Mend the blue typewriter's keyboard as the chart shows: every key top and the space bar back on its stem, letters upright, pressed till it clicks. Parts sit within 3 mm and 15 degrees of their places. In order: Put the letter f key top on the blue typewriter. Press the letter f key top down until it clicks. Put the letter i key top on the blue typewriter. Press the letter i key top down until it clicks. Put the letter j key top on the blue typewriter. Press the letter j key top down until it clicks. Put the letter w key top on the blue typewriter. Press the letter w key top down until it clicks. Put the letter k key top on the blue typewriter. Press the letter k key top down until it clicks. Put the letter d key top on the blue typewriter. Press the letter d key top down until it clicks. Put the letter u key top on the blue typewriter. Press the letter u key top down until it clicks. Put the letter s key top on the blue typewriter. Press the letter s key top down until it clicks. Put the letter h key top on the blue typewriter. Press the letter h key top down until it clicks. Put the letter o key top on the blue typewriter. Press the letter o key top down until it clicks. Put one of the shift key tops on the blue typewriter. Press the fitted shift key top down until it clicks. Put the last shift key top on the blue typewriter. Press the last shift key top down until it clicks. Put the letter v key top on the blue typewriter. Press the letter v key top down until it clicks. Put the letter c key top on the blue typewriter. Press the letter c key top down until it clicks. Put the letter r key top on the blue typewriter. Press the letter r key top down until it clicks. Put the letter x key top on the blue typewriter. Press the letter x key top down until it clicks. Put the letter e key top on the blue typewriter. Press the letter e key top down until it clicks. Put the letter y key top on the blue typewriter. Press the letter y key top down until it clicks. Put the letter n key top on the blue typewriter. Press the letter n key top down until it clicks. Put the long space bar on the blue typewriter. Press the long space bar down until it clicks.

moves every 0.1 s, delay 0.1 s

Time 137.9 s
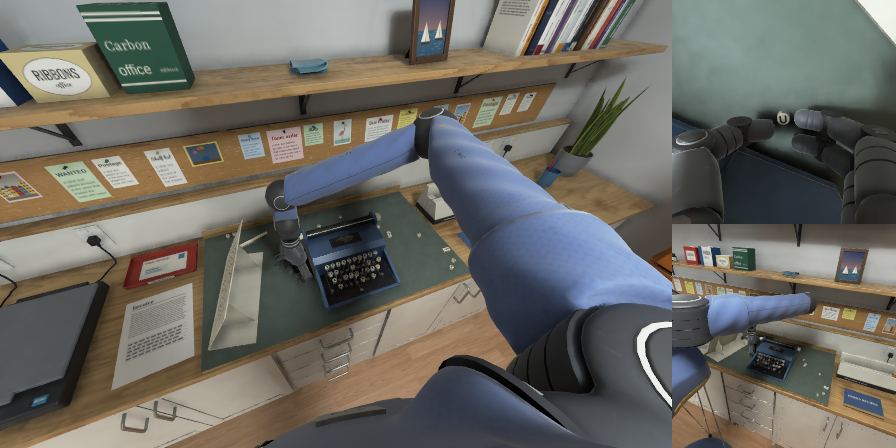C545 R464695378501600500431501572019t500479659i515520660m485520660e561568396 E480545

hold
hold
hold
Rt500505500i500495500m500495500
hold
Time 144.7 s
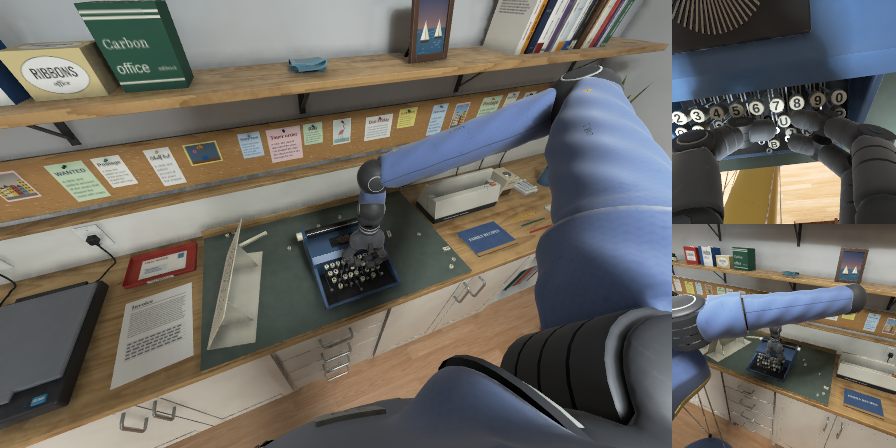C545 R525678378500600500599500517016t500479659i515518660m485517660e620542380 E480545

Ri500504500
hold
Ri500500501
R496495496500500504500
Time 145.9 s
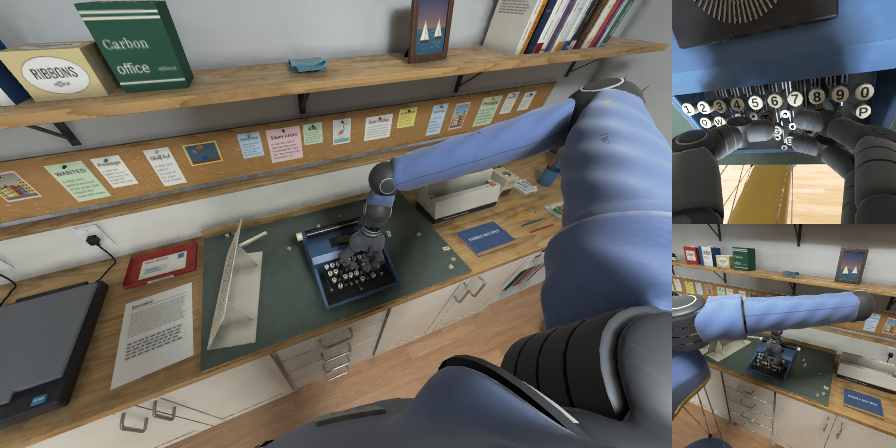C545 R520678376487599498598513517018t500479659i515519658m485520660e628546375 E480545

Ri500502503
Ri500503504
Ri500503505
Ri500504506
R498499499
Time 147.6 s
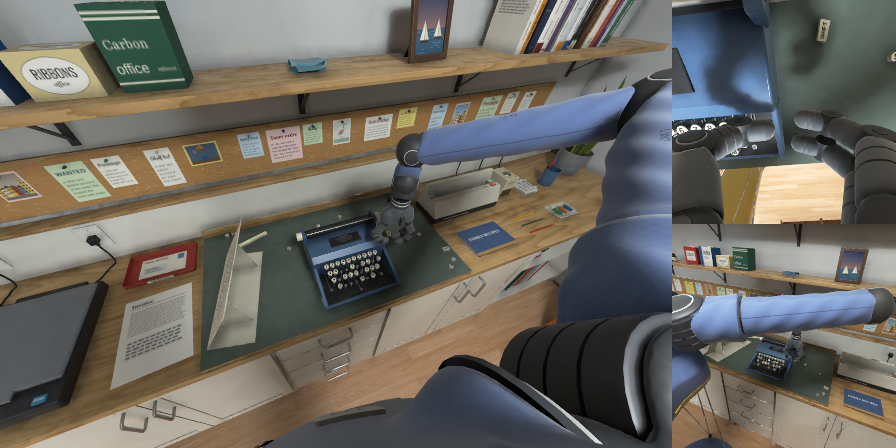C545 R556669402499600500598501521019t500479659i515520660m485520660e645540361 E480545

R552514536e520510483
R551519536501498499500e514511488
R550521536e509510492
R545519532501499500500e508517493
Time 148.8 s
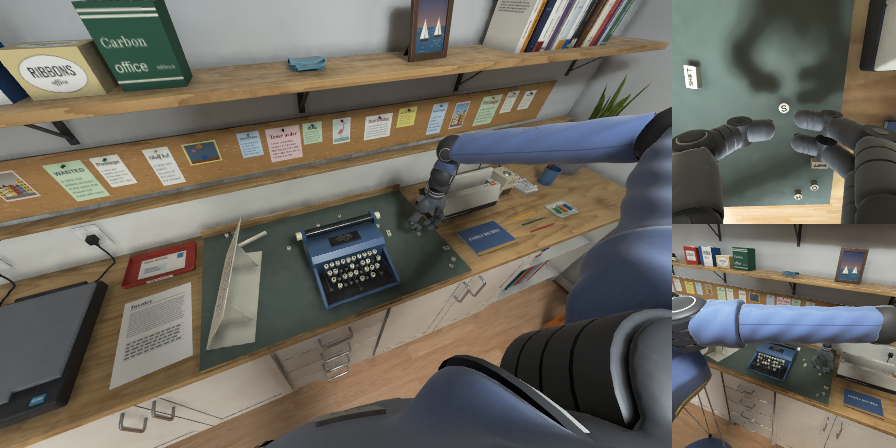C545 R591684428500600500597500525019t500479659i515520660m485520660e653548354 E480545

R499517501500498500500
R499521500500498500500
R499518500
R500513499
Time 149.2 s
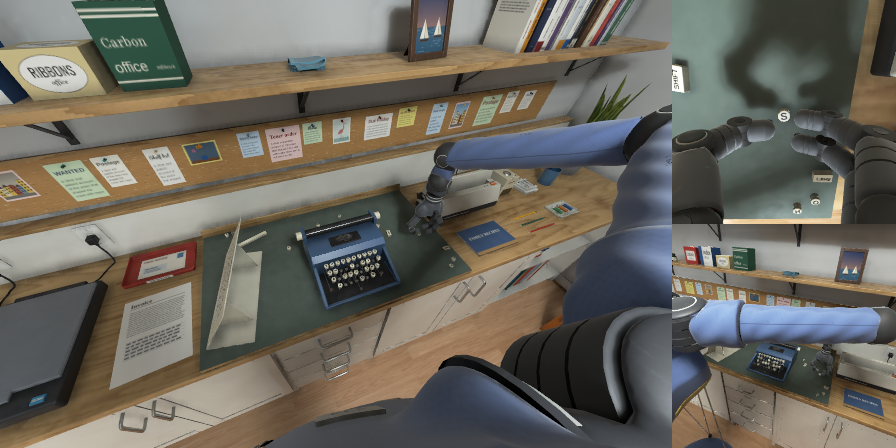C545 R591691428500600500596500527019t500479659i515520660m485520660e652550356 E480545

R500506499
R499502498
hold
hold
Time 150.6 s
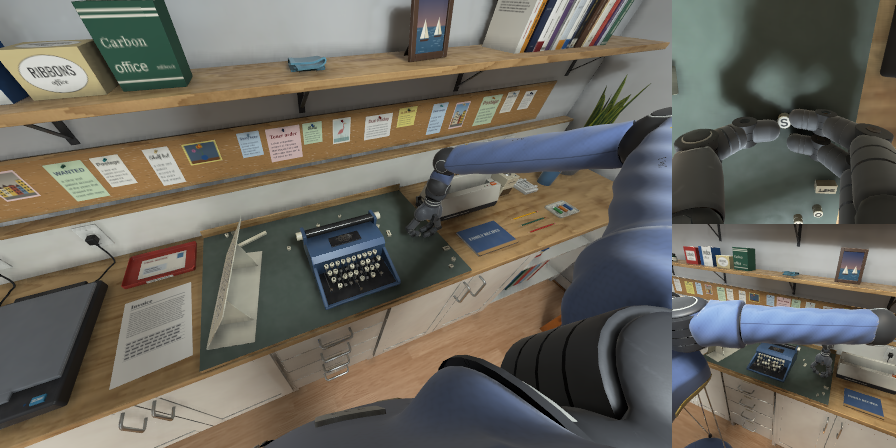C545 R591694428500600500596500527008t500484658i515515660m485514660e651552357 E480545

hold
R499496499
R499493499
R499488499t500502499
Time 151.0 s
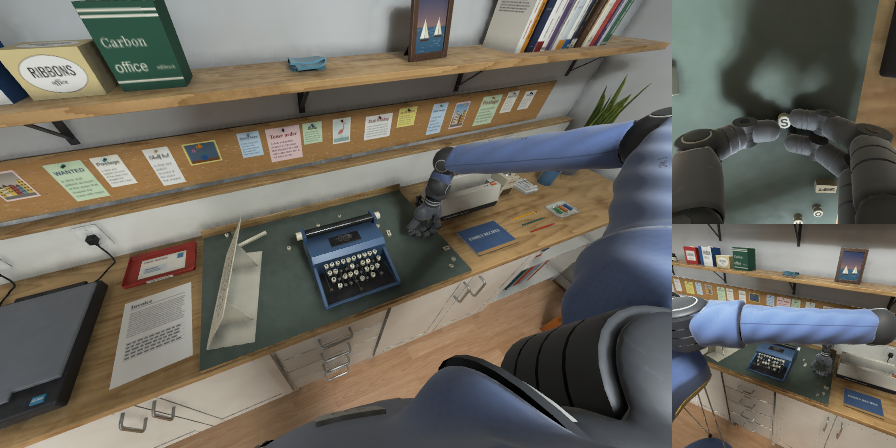C545 R591693428500600500596500527006t500484658i515514660m485512659e651551356 E480545

R500483499i500496499
R500480499
R500481498
R499486498t500503499i500496498m500499500
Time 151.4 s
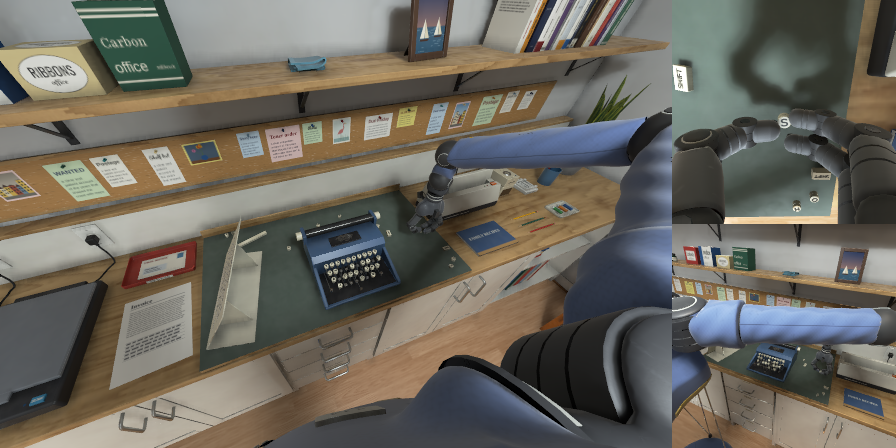C545 R591686428500600500596500527006t500484658i515514661m485511659e653550354 E480545

hold
hold
Rt500502499
Rt500501499i500497498m500501500
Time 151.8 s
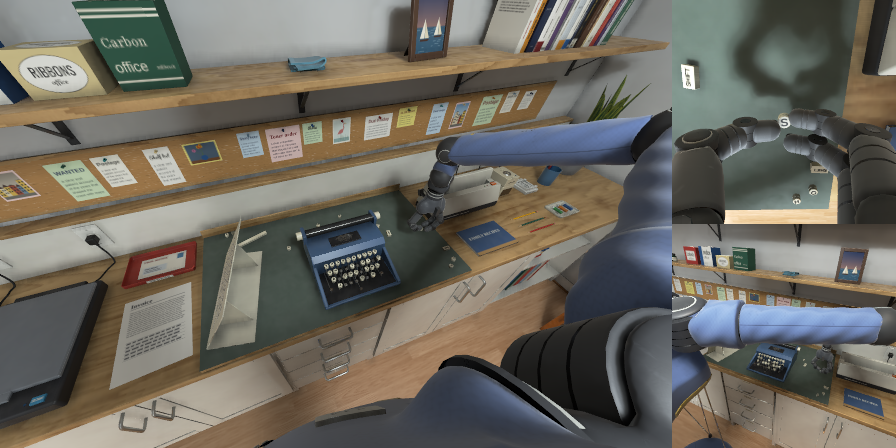C545 R591685428500600500596500527006t500484658i515514661m485511659e653549354 E480545

R494495495m500501501e497497503
R482489487500501500500t500501500
R468482477500502500500i500498499m500501501
R458477468
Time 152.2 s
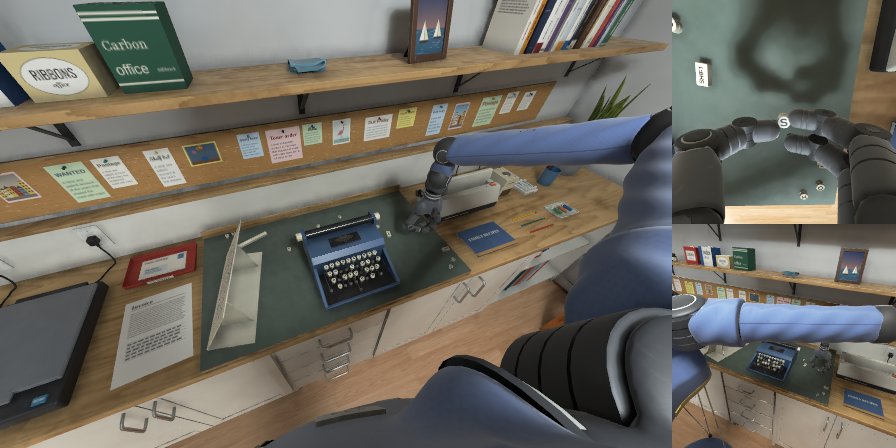C545 R584683423500600500597500526007t500484659i515514660m485512659e653549354 E480545

R452474465500502500500t500501499e492492507
R450474464
R449474463499502500500
R448475462499503500500
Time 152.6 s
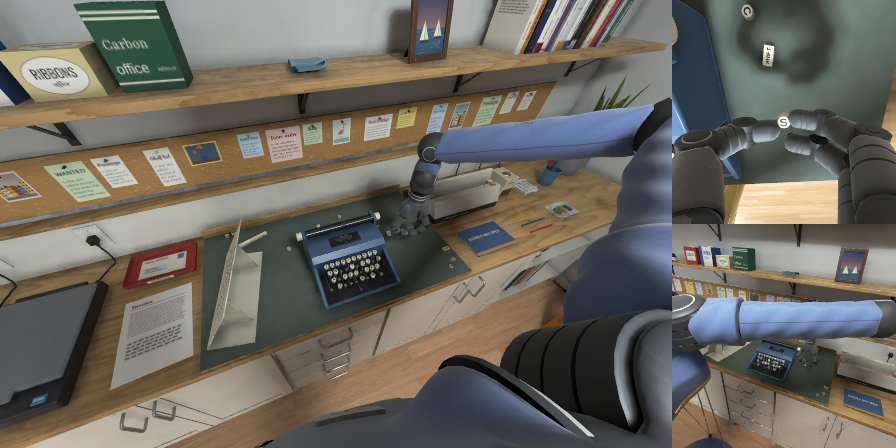C545 R564672409500600501597500523007t500484659i515514660m485512660e649545358 E480545

R448481462499503500500e478490519
R446489461499502500500e472492524
R445495460499502500500e467495527
R444500460499502500500e463499529
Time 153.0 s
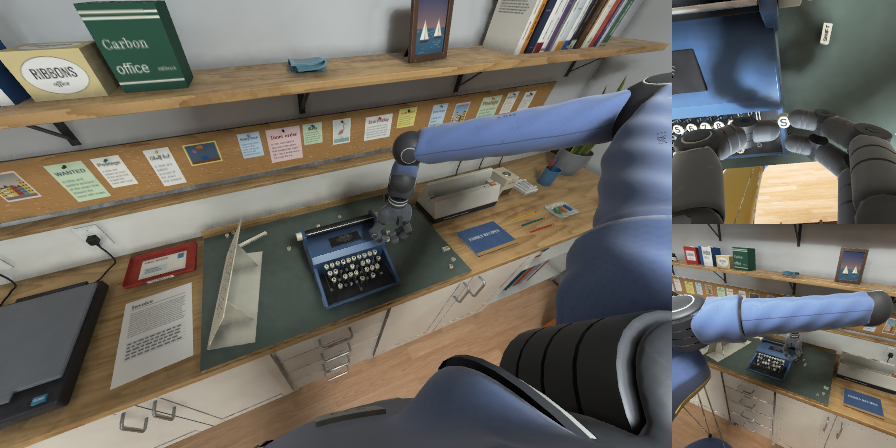C545 R542667393500600501598499520007t500484659i515514660m485512660e638541368 E480545

R445504460499502500500e458501530
R446505461499503500500e454502530
R446505460499503501500e453503528
R447507460499502501500e450506527
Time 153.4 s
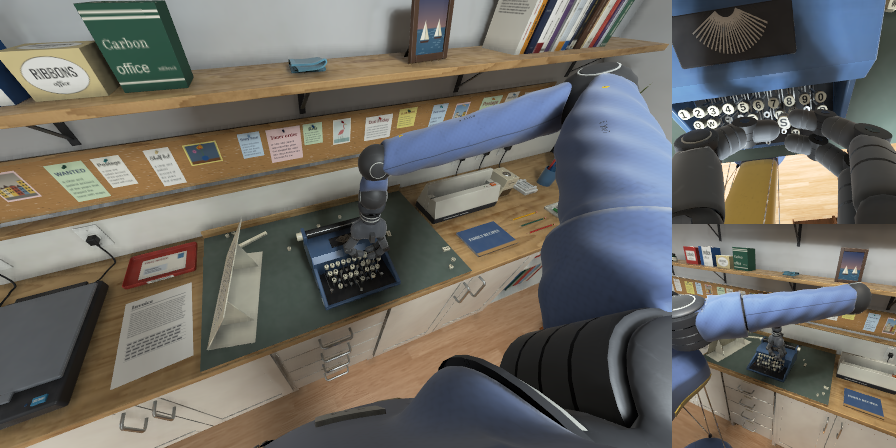C545 R520669377501600500599499516007t500484659i515514660m485512660e617540381 E480545

R453511465500502501500e450509524
R462517472e459516519
R476520482e473519511
R489519491e488516505
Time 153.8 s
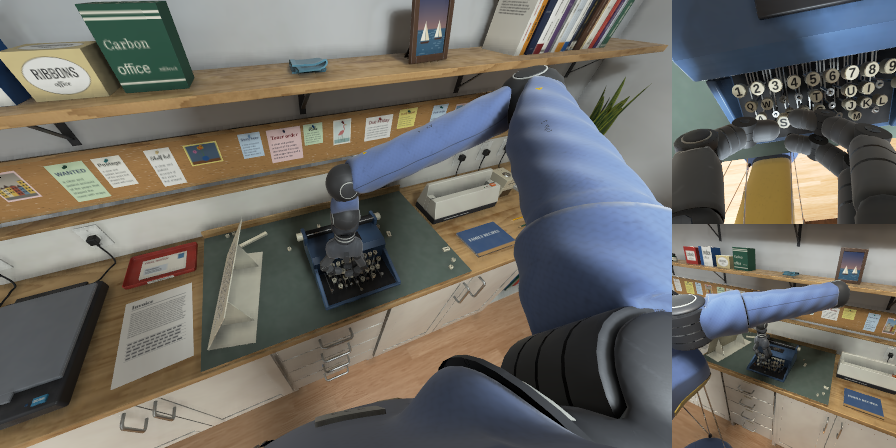C545 R505676365501600501599499514007t500484659i515514660m485512660e598545390 E480545

R497513497
hold
hold
R499498499500500500500
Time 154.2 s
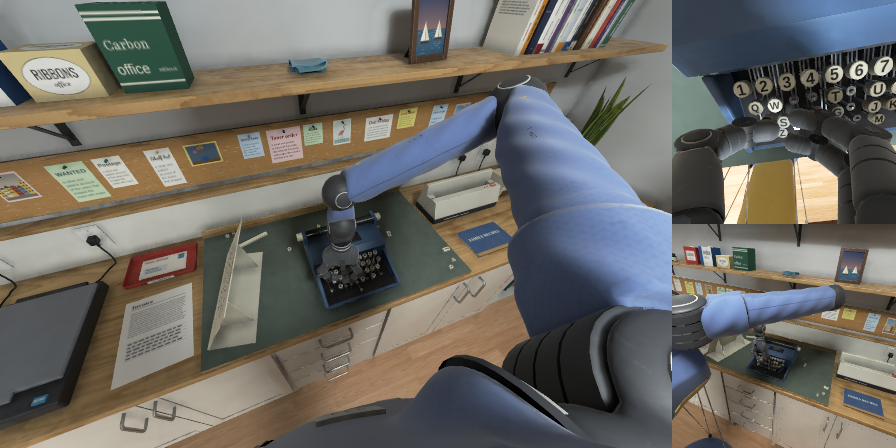C545 R503680365500600500599500514007t500484659i515514660m485512660e597548390 E480545

hold
R499500499
R500502499
R500502498
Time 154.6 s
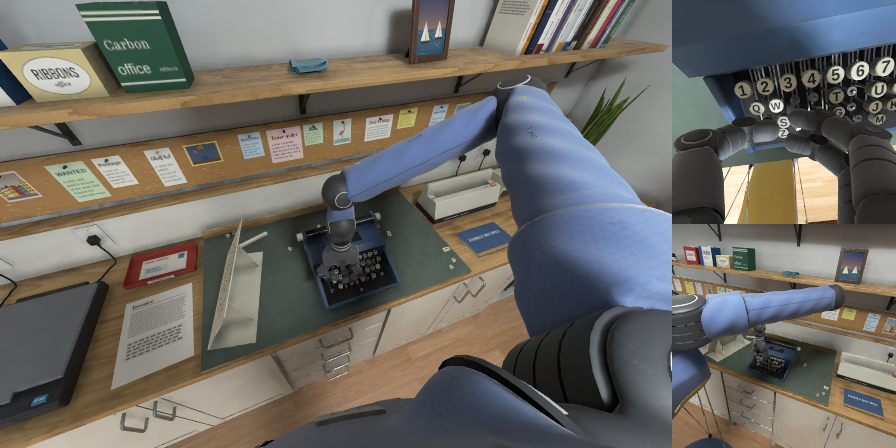C545 R504681365500600500599500514007t500484659i515514660m485512660e597549390 E480545

R500501498
hold
hold
Ri500499500
Rt500501500i500500501
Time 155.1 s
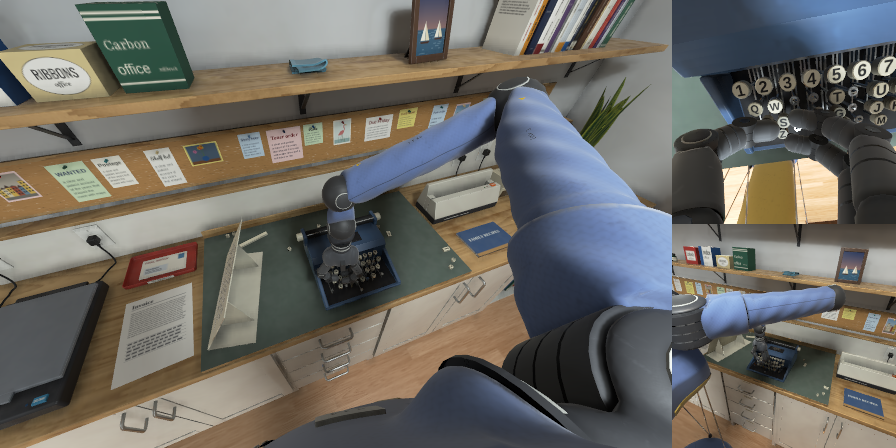C545 R504681365500600500599500514007t500484659i515514660m485512660e597549390 E480545

Rt500498500i500502500m500502500
Rt500497500i500503500m500503500
Rt500495500i500505500m500505500
Rt500495500i500506500m500506500
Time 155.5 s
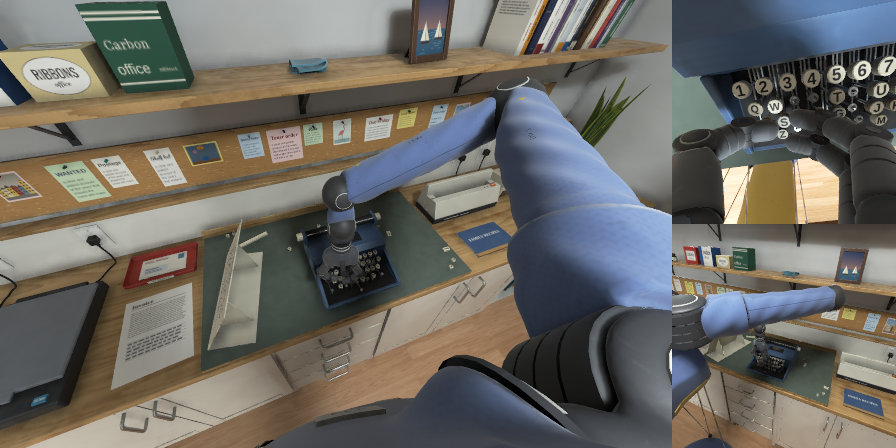C545 R504681364500600500599500514011t500481659i515516660m485514660e597549390 E480545

Rt500495500i500506500m500505500
Ri500505500m500504500
Ri500502500
Rt500501500i500500501
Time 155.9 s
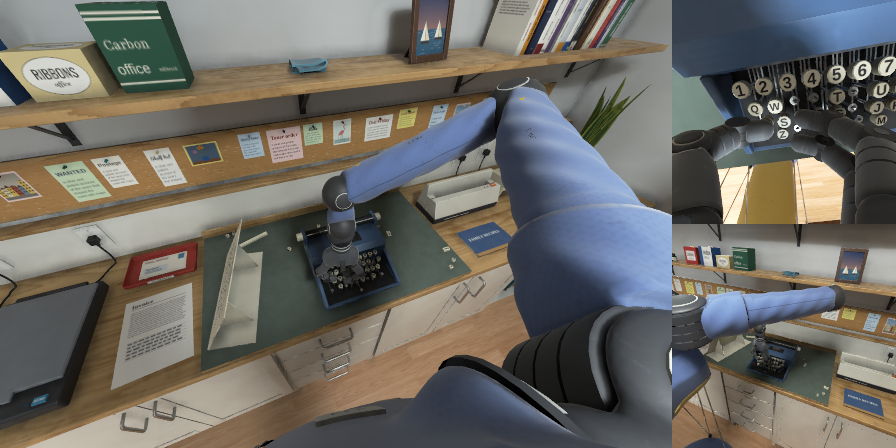C545 R504681364500600500599500514021t500477658i515521660m485519660e597549390 E480545

R497496497500500503500t500501500i500499500
R492492493499500508500
R489492492499501510500t500501500i500499500
R490494493499500509500
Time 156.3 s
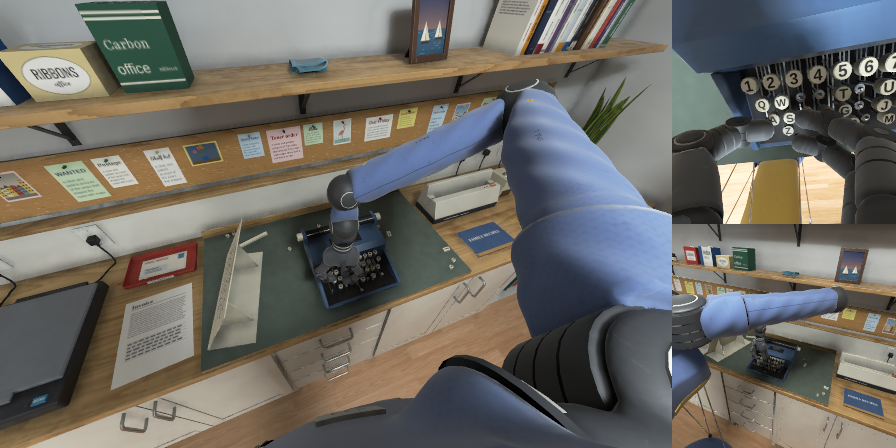C545 R501679363491600499599509513020t500478658i515521660m485520660e603550388 E480545

R493500495499500506500
R496507497
R499510498
R499507499
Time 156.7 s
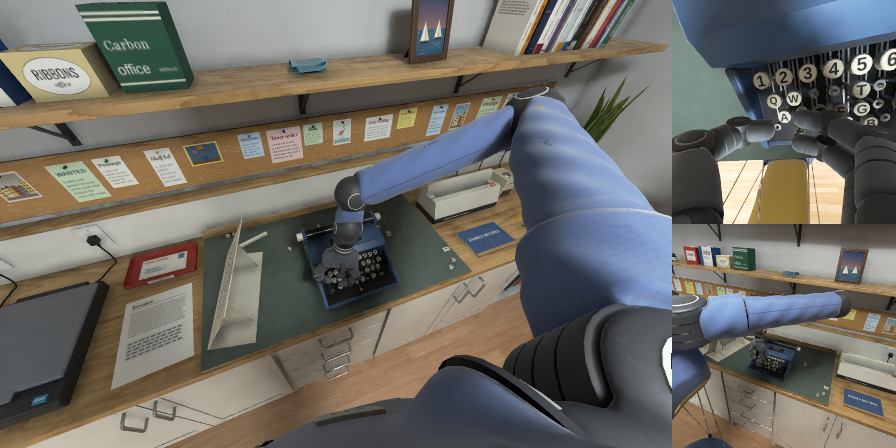C545 R499681362487599498598514513019t500478658i515519658m485520660e606553387 E480545

R499505498
Ri500502503
Ri500502504
Ri500503505
Ri500503506
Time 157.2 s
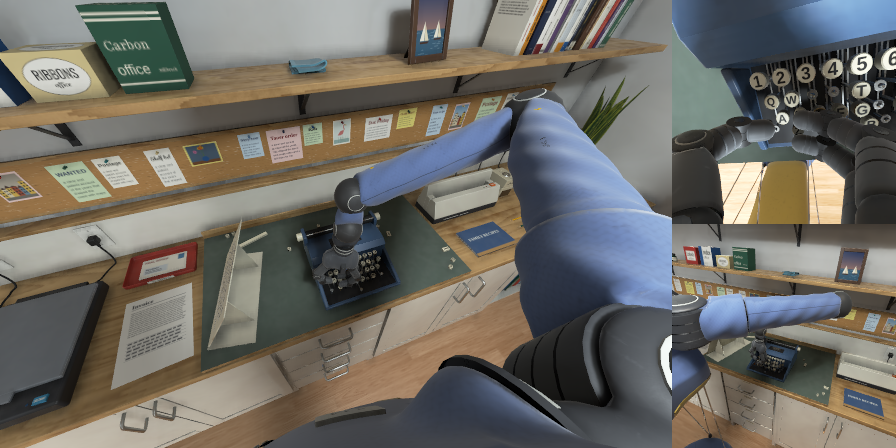C545 R499682362487599499598513513019t500478658i515518657m485520660e606554387 E480545

R498500498
R498494498i500504507
R498489498499499498500
R498485498500500492500
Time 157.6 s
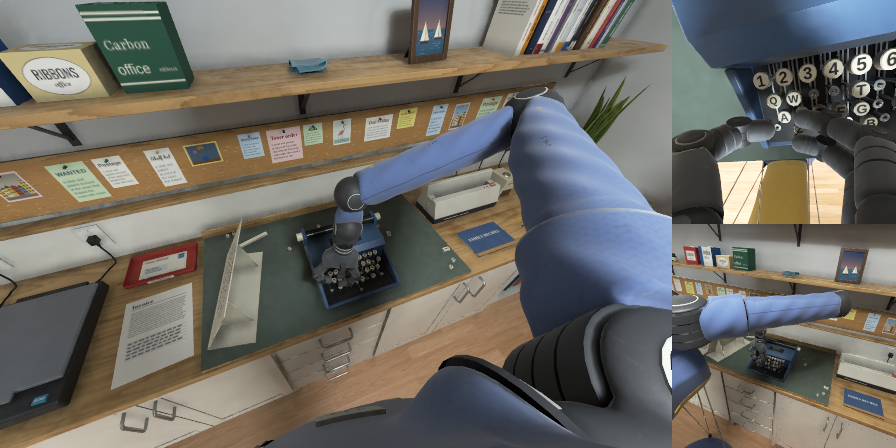C545 R499679362488599498598512514020t500478658i515522663m485520660e605552387 E480545

R506485500501500489500i500500499e470478510
R519488503501500491500i500498497
R538494506501500495500
R554499509i500499498
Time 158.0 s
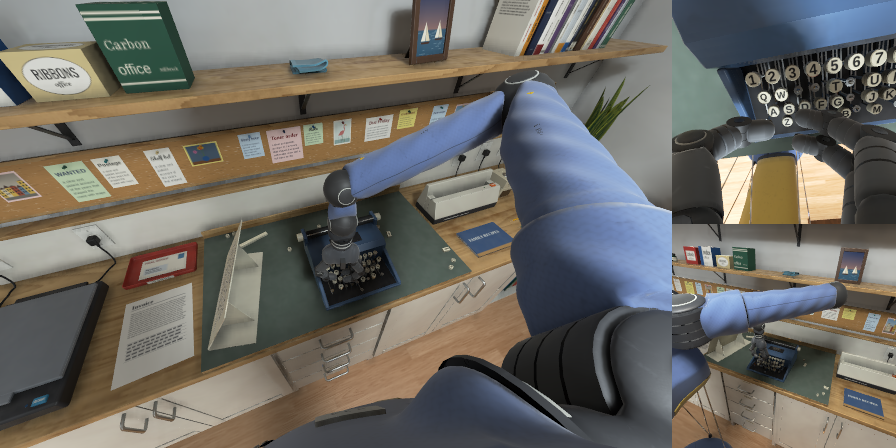C545 R508676363499600500599501514020t500478658i515520661m485520660e604546388 E480545

R563502512e567502468
R565503512500500499500
R562503512
R562504512
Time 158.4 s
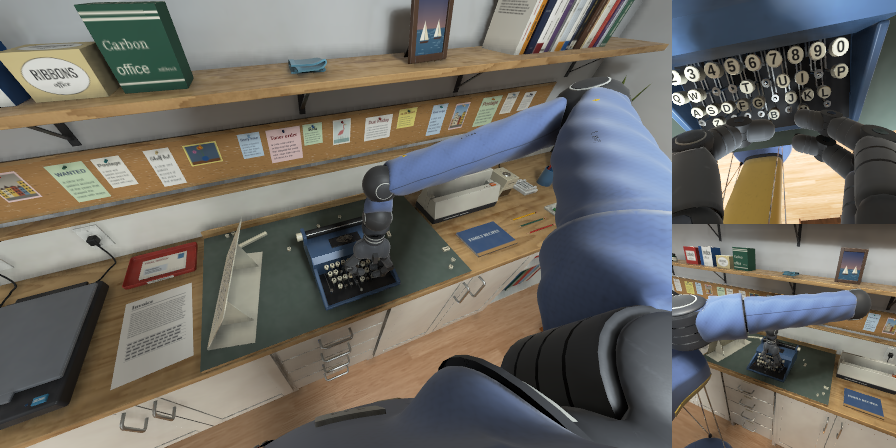C545 R533677369499600500599501514019t500478658i515520660m485520660e631547373 E480545

R563504512500498499500e562508451
R563504512501496499500e558505449
R564504512501494500500e555507445
R564503512501494500500
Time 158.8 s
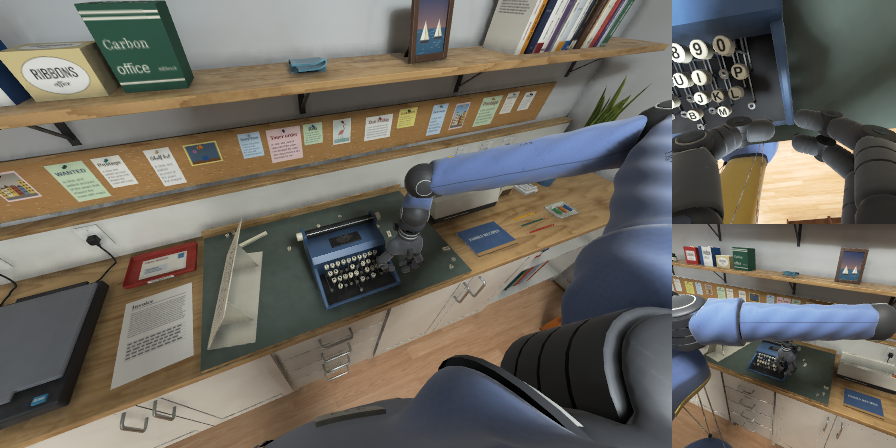C545 R560679375499600500598501519019t500478658i515520660m485520660e656550352 E480545

R564504512500494499500
R563503512500494499500
R562504512500494499500
R562504512501495499500
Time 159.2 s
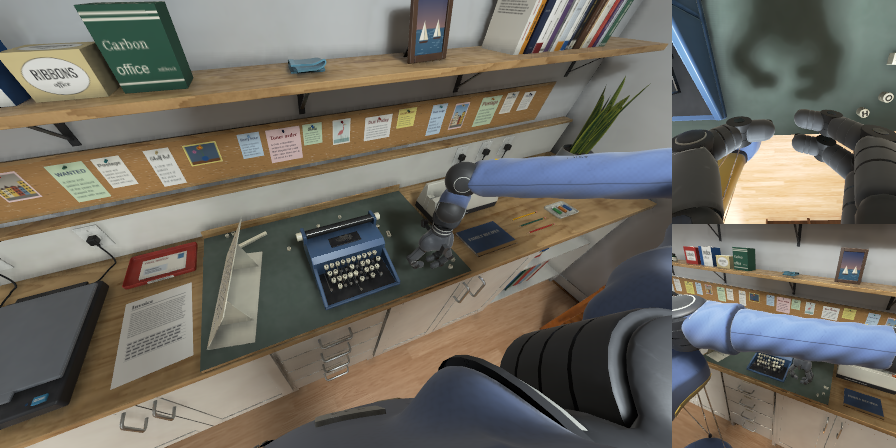C545 R587681380499600499596501527019t500478658i515520660m485520660e672555330 E480545

R557503511501495499500
R550502509501495499500
R537503507501496499500
R525505505
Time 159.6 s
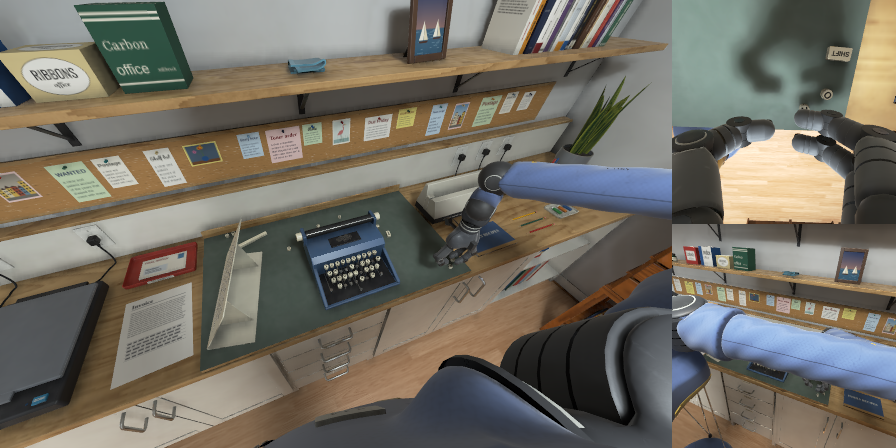C545 R607683385499600500594501534020t500478658i515520660m485520660e680558315 E480545

R514504502500499499500
R505501500
hold
hold
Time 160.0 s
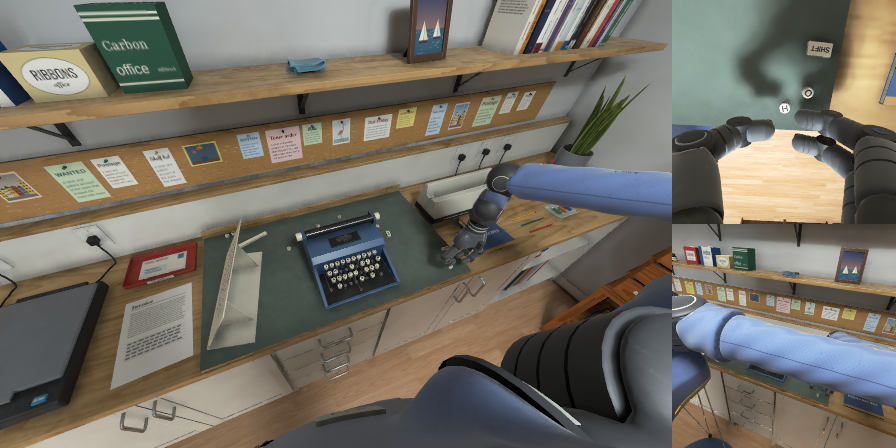C545 R612685386500600500594500535020t500478658i515520660m485520660e681559314 E480545

hold
R499494499501508500500
R499490500500518500500
R499491500500531500500
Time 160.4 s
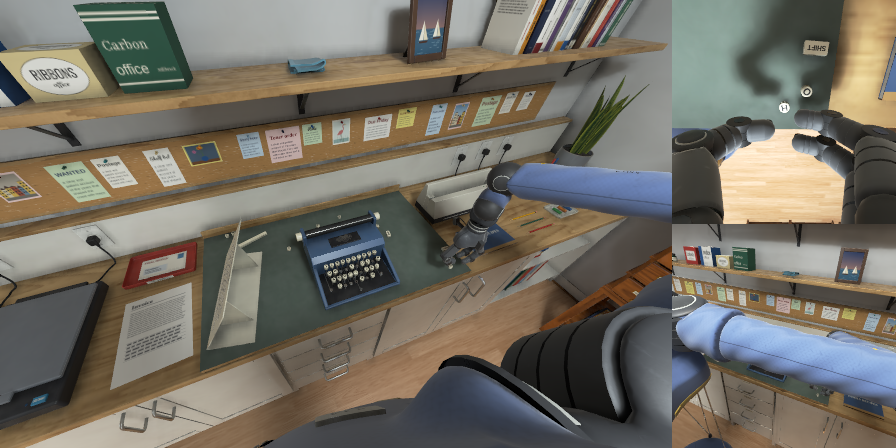C545 R612683386500600500596500528020t500478658i515520660m485520660e681559313 E480545

R498496501500542500500
R499499501500548500500
R499499501500549500500
R499499501500549500500
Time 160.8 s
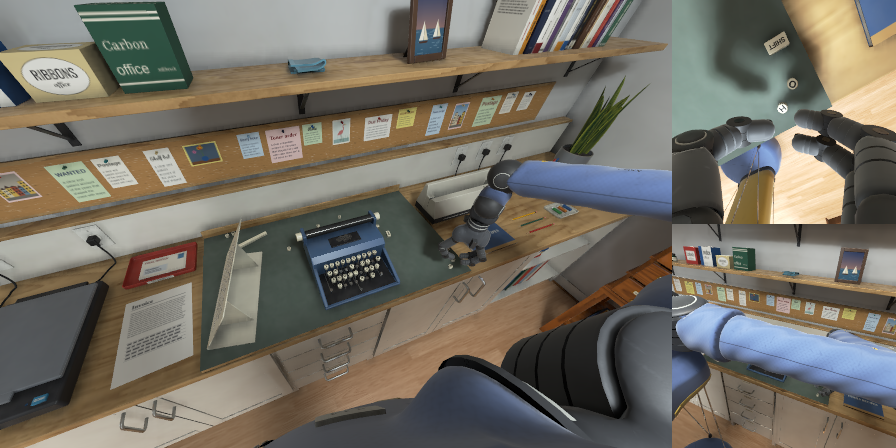C545 R611682387500600500591500459020t500478658i515520660m485520660e681559313 E480545

R499499501500549499500
R499499501500549499500
R498499501500549500500
R498499500500549500500
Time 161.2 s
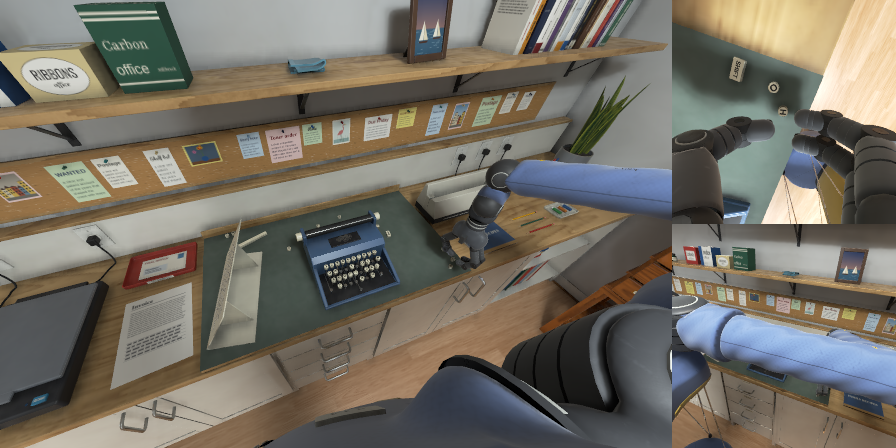C545 R611682388500600500550500414020t500478658i515520660m485520660e680558315 E480545

R499498501500548500500
R499498501500549500500
R499499501500549500500
R498499501500549500500
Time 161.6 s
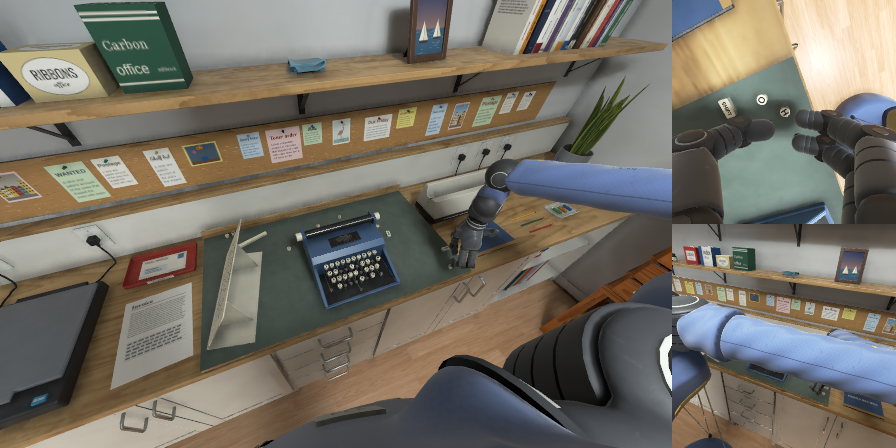C545 R611683389500600500474500404020t500478658i515520660m485520660e680558315 E480545

R499499501500550500500
R499499501500549500500
R499499501500545500500
R499500500500539500500
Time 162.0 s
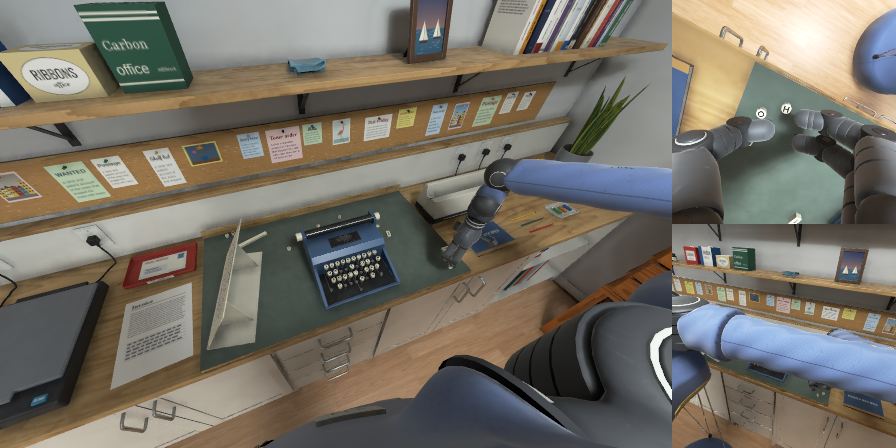C545 R611683389500600500418500443020t500478658i515520660m485520660e679558316 E480545

R499501500500529500500
R499503500500520500500
R500503499500510500500
hold
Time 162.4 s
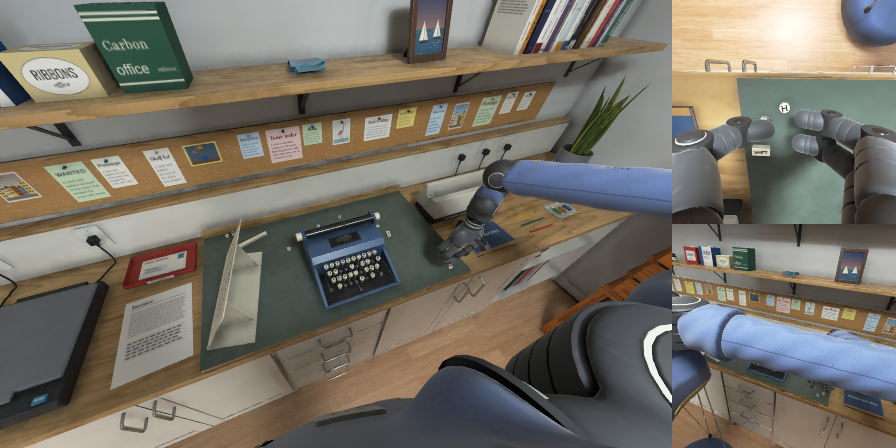C545 R611685390500600500404500471020t500478658i515520660m485520660e679559317 E480545

hold
R499498498500500500500
R499498499
R499499499
R499507498500497500500
R498516497500495500500
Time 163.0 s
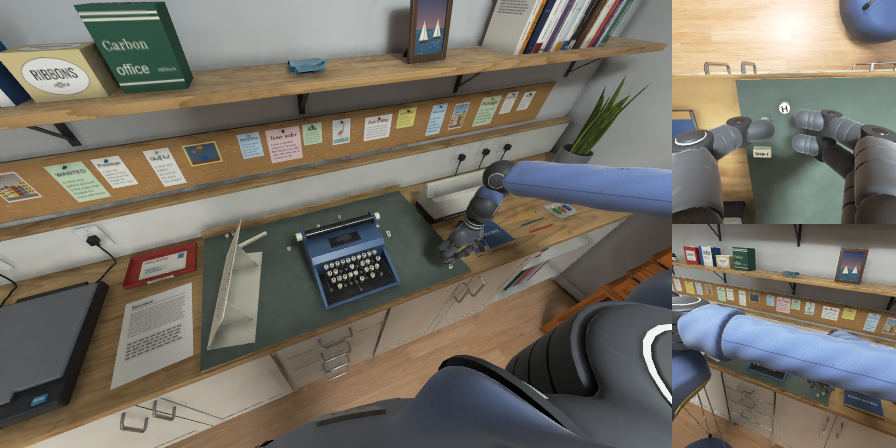C545 R611685390500600500404500471020t500478658i515520660m485520660e679559317 E480545

R498520498500495500500
R498518499
R499513499
R500508498
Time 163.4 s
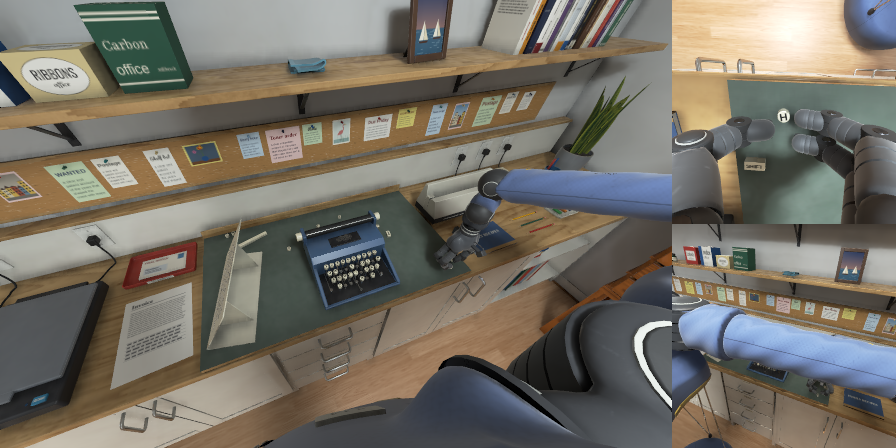C545 R610693389500600499406500466020t500478658i515520660m485520660e677560320 E480545

hold
hold
R499498499
hold
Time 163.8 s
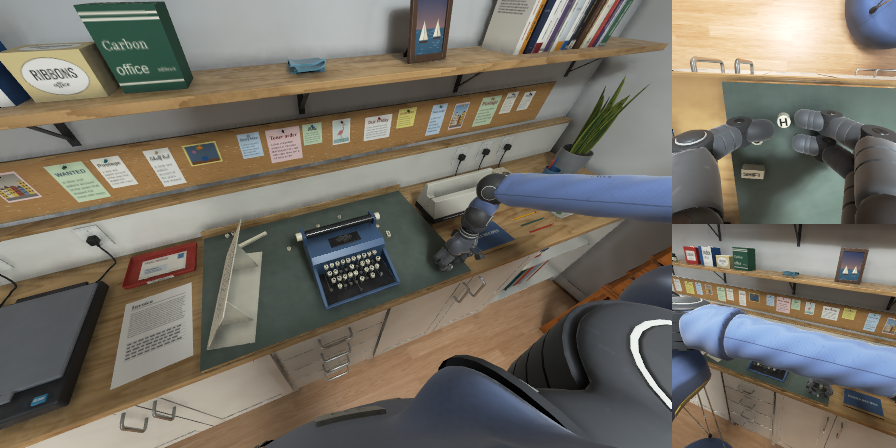C545 R610695389500600500406500466020t500478658i515520660m485520660e677560320 E480545

Rt500503500i500496499m500497500
Rt500505500i500495499m500495500
Ri500495499
Rt500504500i500496500m500495500
Rt500499500i500500501m500500501
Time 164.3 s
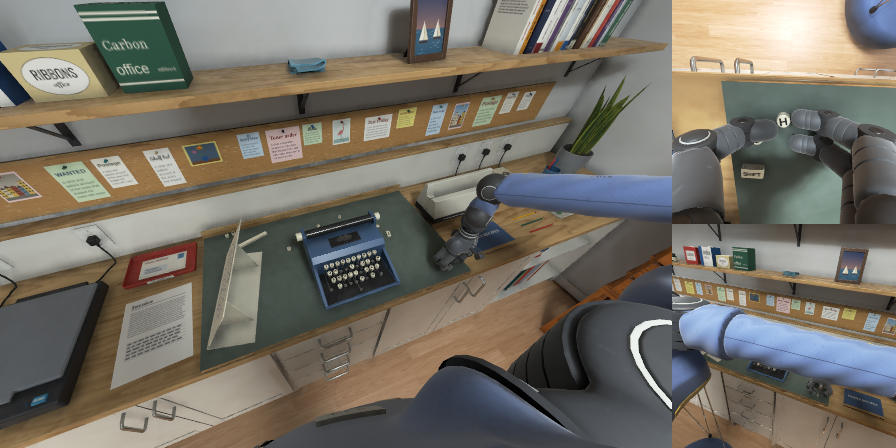C545 R610695389500600500406500466011t500483658i515516660m485516660e677560320 E480545

Rt500501499i500499500m500499500
Rt500499500
Rt500502499i500498499m500498499
Rt500500501i500499500m500499500
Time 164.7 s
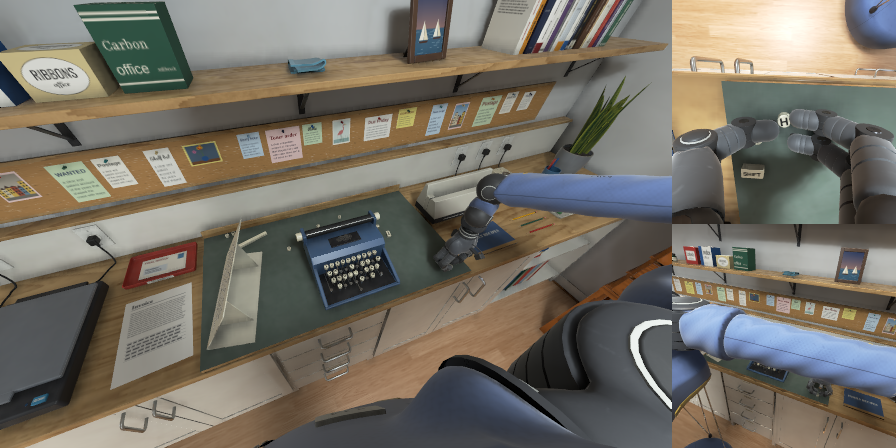C545 R610695389500600500406500466009t500483658i515515660m485515660e677560320 E480545

Rt500502499i500498499m500498499
Rt500502499
R499495499t500503499i500498499m500498499
R499491499t500502499m500499500
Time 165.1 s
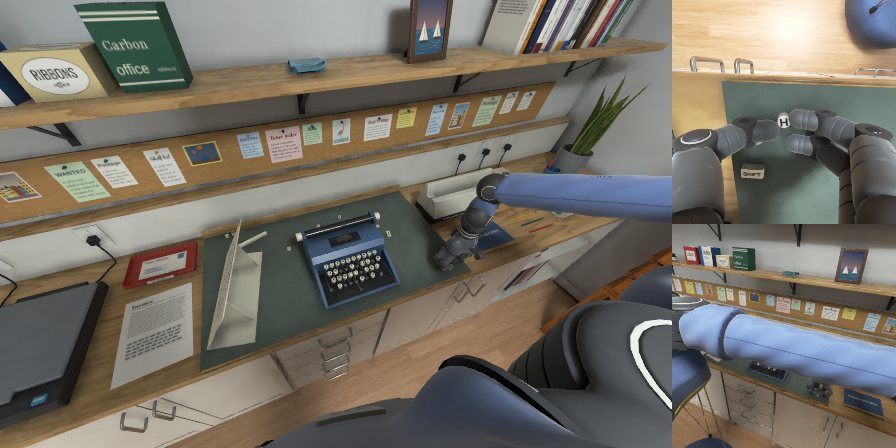C545 R610695389500600500406500466007t500484658i515514660m485513659e677560320 E480545

R500486499
R500482499t500502499i500497499m500499500
R499481499
R499483499
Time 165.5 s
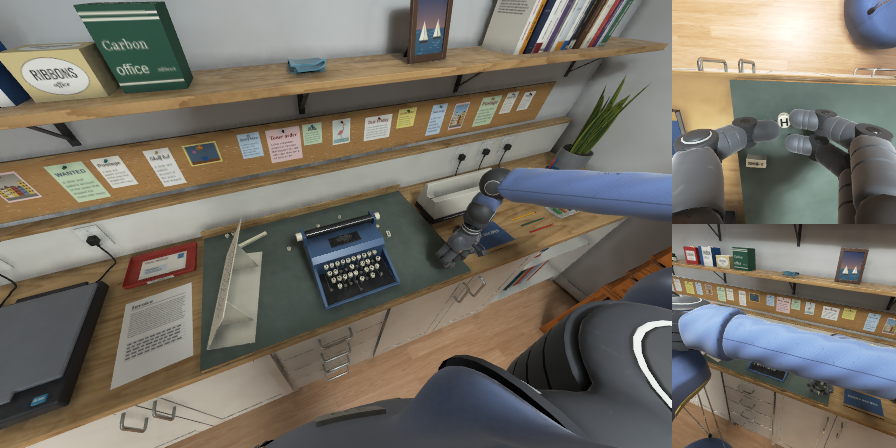C545 R610688389500600500406500466007t500484658i515514660m485512659e679559318 E480545

R499489499
Rt500503499i500496499
R499498499
Rm500499500
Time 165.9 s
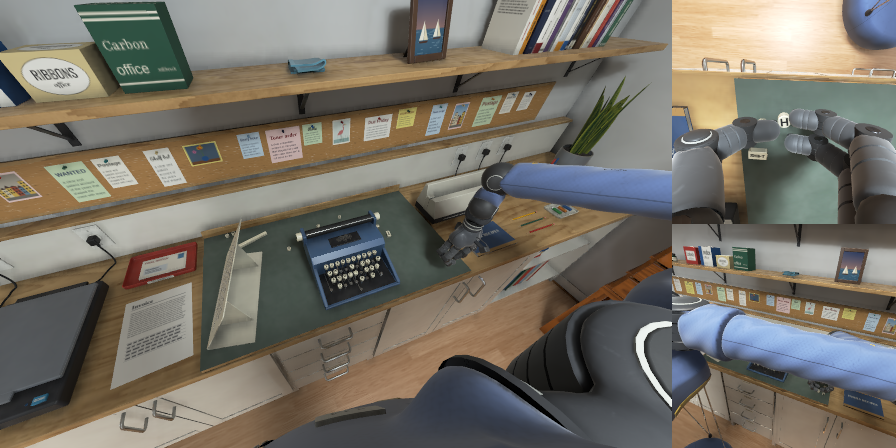C545 R610686389500600500406500466006t500484658i515515661m485512659e679559317 E480545

R498498498500499500500
R489496497501490500500t500502499
R476494495501478500500t500501499i500497498m500501500
R463492492500465499500t500501500m500501501
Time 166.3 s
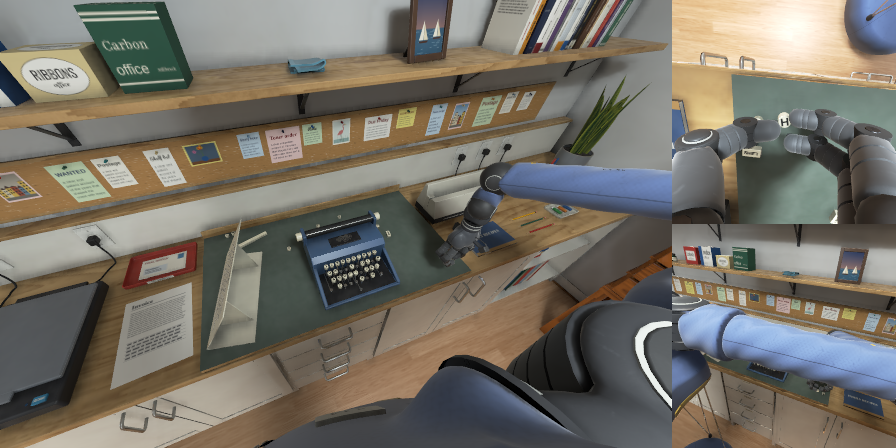C545 R606685389500600501412500452006t500484658i515515661m485511659e678559319 E480545

R453491490500456499500
R448490489500451500500t500501500e484500530
R447489489500450500500i500498499m500501500e482497532
R448488489500449500500
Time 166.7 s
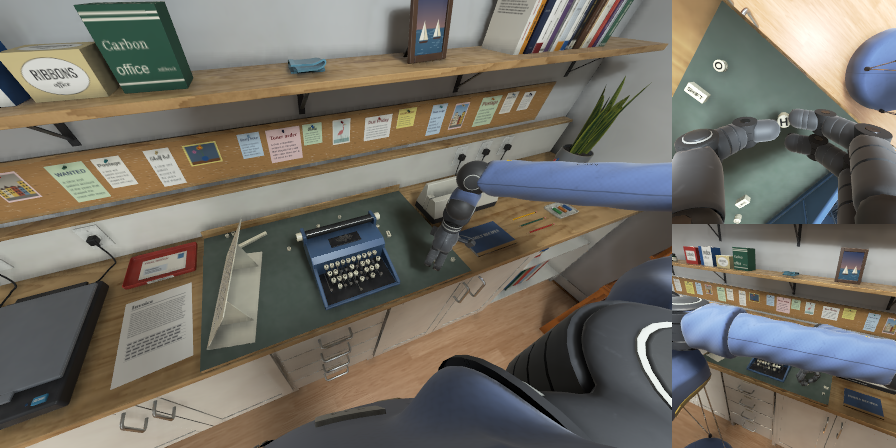C545 R585682385500600501462501408007t500484659i515514660m485512660e671559332 E480545

R448489488499449500500t500501499
R447489489499449500500
R447490489499450500500e473497537
R448490489500450501500e469496536
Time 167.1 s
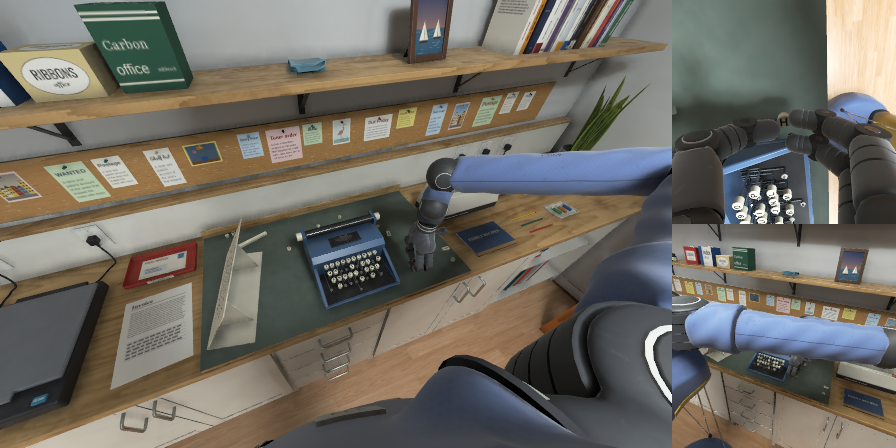C545 R564678380501600500534500406007t500484659i515514660m485513660e659559348 E480545

R447489489500449501500t500502499m500499500
R448489488500450500500i500497499
R447489489499450500500
R449492489499451500500e459497535
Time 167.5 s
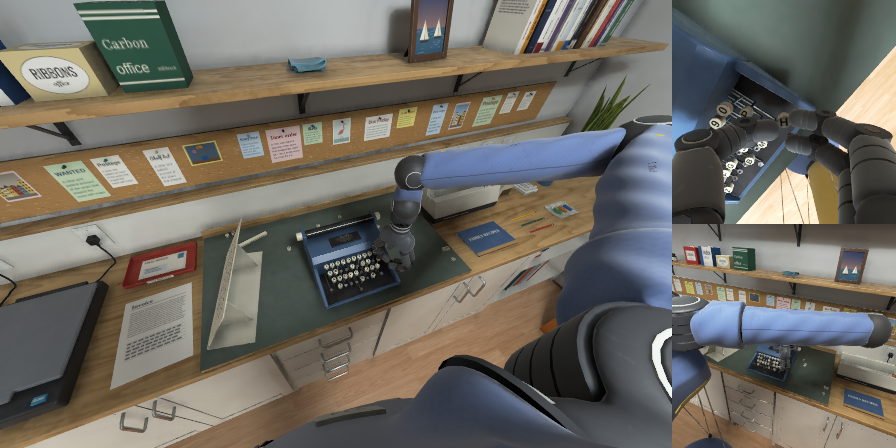C545 R545674376501600501584500446007t500484659i515514660m485512660e648557360 E480545

R451495489500452501500i500498499e460495531
R457503490500459501500t500501499e461492529
R468512492500469500500m500501500e465493523
R480516496500481501500e481500513
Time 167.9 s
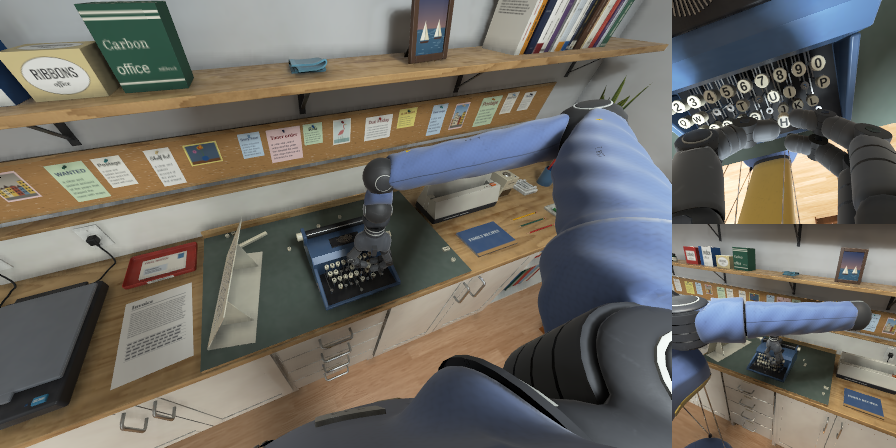C545 R525676372501600500599499512007t500484659i515514660m485512660e625554378 E480545

R492515498500492501500
R499509499
hold
Rt500503499i500498500m500499500
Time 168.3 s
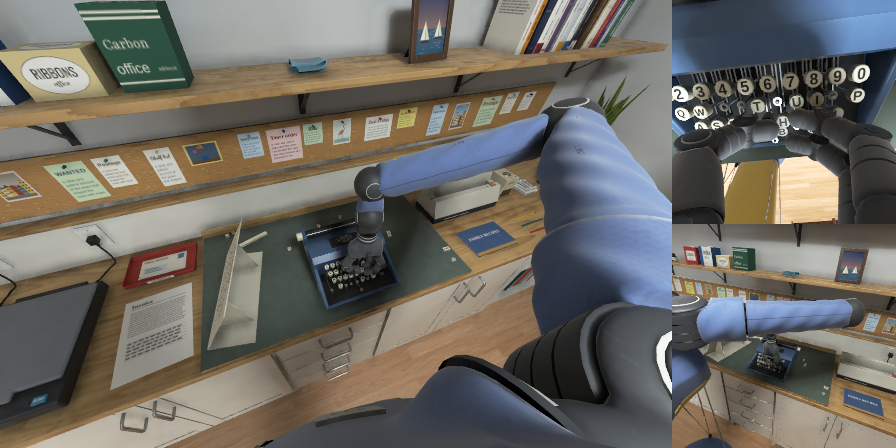C545 R523680372500600500598500519007t500483659i515514660m485513660e622556379 E480545

R499500499t500504498i500497499m500498499
hold
R500501499
R501502499
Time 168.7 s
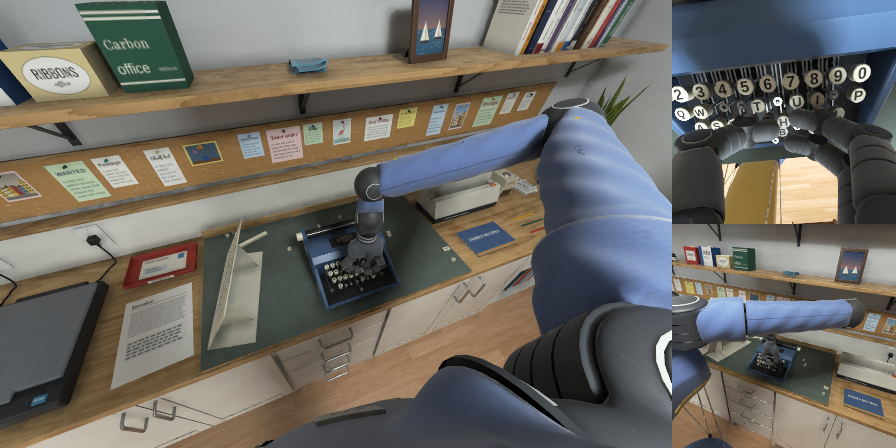C545 R523680372500600500598500519006t500484659i515514660m485511659e622556379 E480545

R500503499i500497499
R500502499t500502499m500501501
R499500499
Ri500497499
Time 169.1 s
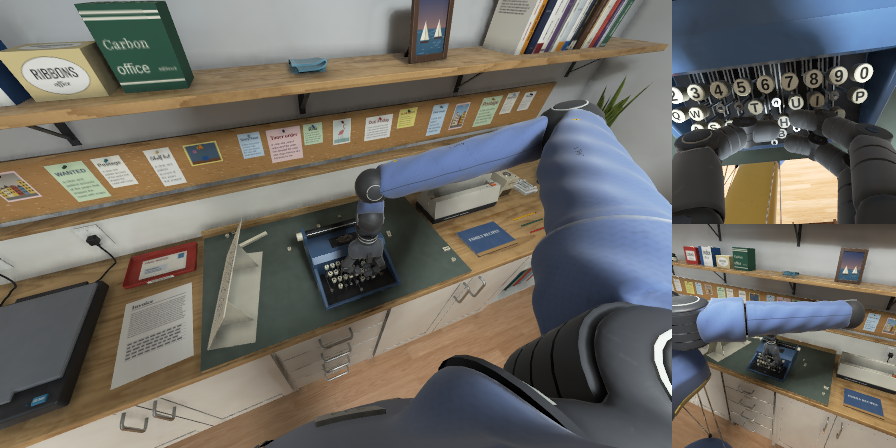C545 R523681372500600500598500519006t500484659i515514660m485511660e622557379 E480545

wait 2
Rt500501500i500499500
Rt500501500i500499500
Rt500499500i500501500m500501500
Rt500497500i500503500m500503500
Rt500495500i500505500m500505500
Rt500494500i500507500m500507500
